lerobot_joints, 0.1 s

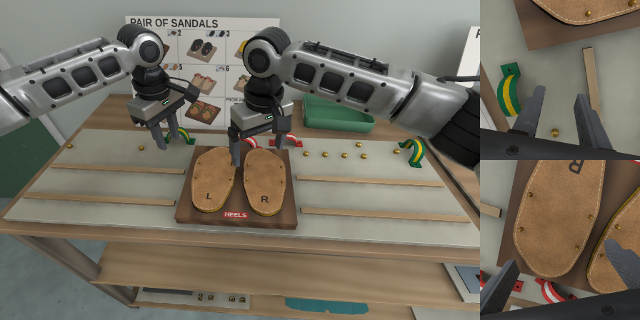R joints 82 13 -80 81 81 -96 34, 476 -17 87, 0 1 -100, -53 85 1, 102. L joints 79 36 -76 82 80 -97 108, 517 197 79, -1 0 -100, -90 44 1, 36. Torso joints 352. Base. Head 3 46. Camera 121 4 426, 69 4 -72, 5 -100 0
{"right_j1.pos": 81.5, "right_j2.pos": 13.5, "right_j3.pos": -79.8, "right_j4.pos": 80.8, "right_j5.pos": 80.7, "right_j6.pos": -96.4, "right_j7.pos": 34.1, "right_grip.pos": 93, "left_j1.pos": 78.6, "left_j2.pos": 36.0, "left_j3.pos": -75.7, "left_j4.pos": 81.6, "left_j5.pos": 79.8, "left_j6.pos": -96.5, "left_j7.pos": 108.1, "left_grip.pos": 33, "t1.pos": 352.0, "forward.pos": 0.0, "left.pos": 0.0, "turn_left.pos": 0.0, "pan.pos": 3.0, "tilt.pos": 46.0}

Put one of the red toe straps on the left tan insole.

{"right_j1.pos": 81.8, "right_j2.pos": 19.6, "right_j3.pos": -79.8, "right_j4.pos": 80.6, "right_j5.pos": 81.5, "right_j6.pos": -95.8, "right_j7.pos": 12.5, "right_grip.pos": 93, "left_j1.pos": 80.1, "left_j2.pos": 26.3, "left_j3.pos": -77.0, "left_j4.pos": 74.3, "left_j5.pos": 79.1, "left_j6.pos": -96.0, "left_j7.pos": 110.5, "left_grip.pos": 33, "t1.pos": 351.5, "forward.pos": -0.2, "left.pos": -0.1, "turn_left.pos": 0.0, "pan.pos": 2.9, "tilt.pos": 45.9}
